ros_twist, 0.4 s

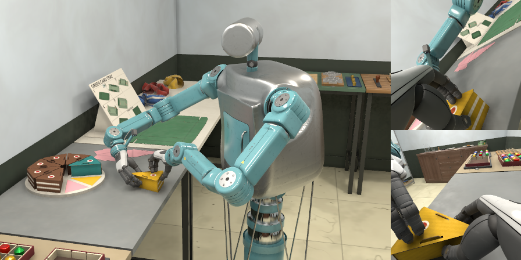R 453 -171 827, -59 44 -68, 63 77 -5, 27, tips 13 24 124, 21 67 125, 4 66 125. L 388 -142 855, 12 -37 -92, -30 87 -39, 32, tips 14 -23 125, 21 -71 126, 4 -71 125. Base. Camera 924 1499 1598, -37 -88 -31, -92 39 0

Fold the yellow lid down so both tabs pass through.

right_twist: {linear: {x: 0.000, y: 0.000, z: 0.000}, angular: {x: 0.00, y: 0.00, z: 0.00}}
right_gripper: {position: 0.012}
right_thumb: {thumb_x: 0.000, thumb_y: 0.000, thumb_z: 0.000}
right_index: {index_x: 0.000, index_y: 0.000, index_z: 0.000}
right_middle: {middle_x: 0.000, middle_y: 0.000, middle_z: 0.000}
left_twist: {linear: {x: -0.002, y: -0.001, z: -0.001}, angular: {x: 0.08, y: 0.03, z: -0.01}}
left_gripper: {position: 0.030}
left_thumb: {thumb_x: 0.001, thumb_y: 0.004, thumb_z: -0.001}
left_index: {index_x: 0.000, index_y: 0.000, index_z: 0.000}
left_middle: {middle_x: -0.003, middle_y: -0.001, middle_z: -0.001}
cmd_vel: {linear: {x: 0.000, y: 0.000}, angular: {z: 0.000}}
